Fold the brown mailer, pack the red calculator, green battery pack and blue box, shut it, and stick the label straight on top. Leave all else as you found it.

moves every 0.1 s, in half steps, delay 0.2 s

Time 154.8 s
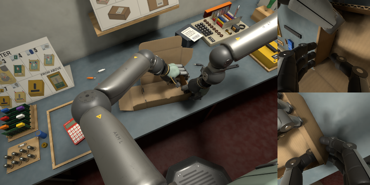C559 R546682350482596521594524475007t500487644i523500642m500511646r477508645e618572356 L536673372558578523427563473032t500524645i523476647m500475647r477474646e461591292

Rt500511496m500486495r500502501 L499520498m500504500r500505501
Lm500504499
Li500503500m500505499r500506501
Ri500493495m500487495r500495497
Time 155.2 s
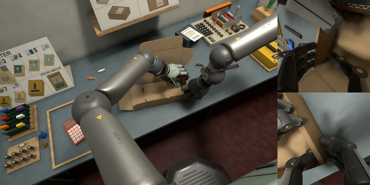C559 R546682350482596521594524475007t500487644i523500642m500511645r477509645e618572356 L536673372559578523427563474032t500524645i523475647m500474647r477474646e461592292

Li500504499m500506499r500507500
Lr500507500
Rt500511496r500499500 Lm500506499r500508500
hold
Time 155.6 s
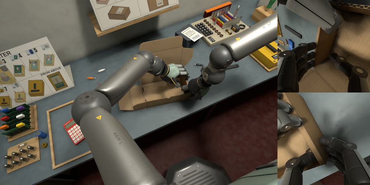C559 R546682350482596521594524475007t500487644i523500642m500511645r477508644e618572356 L536673372559577524427563474031t500524645i523476647m500475647r477475646e461592292

Rm500488496r500499500 Lm500506499
Rt500505498i500497498m500495498 Lr500508500
R499504498t500500499i500501500m500500501r500500499
R500502500t500499500m500501500r500501500 Li500503500
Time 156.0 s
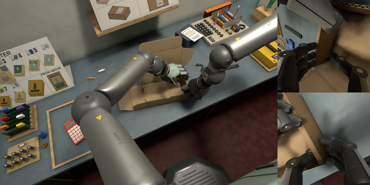C559 R546682350482596521594524476007t500486644i523500641m500511645r477508644e618572356 L536673372559577524427563474030t500524645i523477646m500476646r477476646e460592292

Ri500501500
Rt500499500i500501500m500501500r500502500 Lr500508501
R502500499t500498500i500502500m500502500r500503500 Lr500509500
Rt500494500i500509501m500506500r500508501
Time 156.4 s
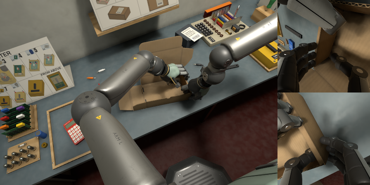C559 R546682350481596521594524476010t500485644i523501642m500513646r477508644e618572356 L536673372559577524427563474030t500524645i523477647m500477646r477476646e460592292

Rt500489500i500519503m500511500r500515502
Rt500488500i500521504m500514500r500520502
Rt500487500i500520503m500513500r500518501
Rt500488500i500517502m500512501r500513501 Lr500509499
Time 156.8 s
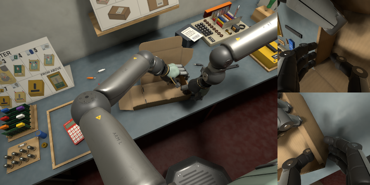C559 R546682350481596521594524476024t500478645i523512644m500520646r477518645e618572356 L536673372559577524427564474030t500524645i523477647m500477646r477476647e460592292

Ri500512501 Lm500505500
Lr500510499
Rt500501500i500500501m500499500r500499500 Li500502499m500505500
R502478499t500505500i500495500m500495500r500495500
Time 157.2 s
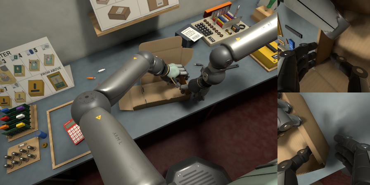C559 R546682350481596521594524476049t500466645i523531646m500533647r477533647e619572356 L536673372559577524427564474029t500524645i523478647m500477647r477476647e460592292

R502448496t500509500m500491500r500492500 Lm500505499
R511436498499498503500t500511500i500493500m500489500r500489500e522456498
R523440502496494505500t500512500i500491500m500488500r500488500e552458496 Li500501500
R549460514493486511500t500510500i500489500m500495500r500489500e600470490
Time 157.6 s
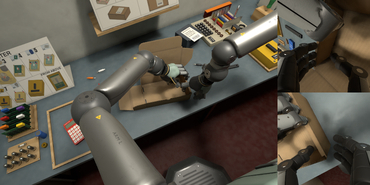C559 R546674350481596521594524476040t500470645i523528647m500528647r477528647e620568356 L536673372559577524427564474029t500524645i523478646m500477647r477477647e460592292

R576482523489476521500t500505500i500495500m500495500r500495500e658494474 Le514498510
R588494535486470527500t500504500i500495500m500496500r500496500e686518454
R577504556482466532500t500503499i500499499m500497499e661538444 Li500501500
R559514579482462535500t500500501i500499500m500499500r500499500e610544453
